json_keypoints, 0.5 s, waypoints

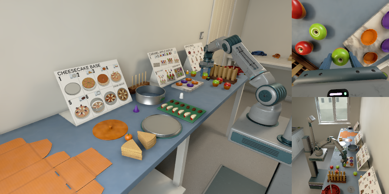R 585 -364 78, -1 0 -100, 60 80 -1, 54. Base. Camera 0 1135 544, 58 -70 -42, -76 -65 3
{"arm": {"points": [586.0, -363.9, 197.9, 562.8, -393.8, 78.2, 607.2, -335.0, 77.6]}, "base": [0.0, 0.0, 0.000]}

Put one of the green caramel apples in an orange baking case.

{"arm": {"points": [614.0, -264.3, 208.7, 593.5, -290.3, 89.0, 632.0, -239.5, 88.4]}}
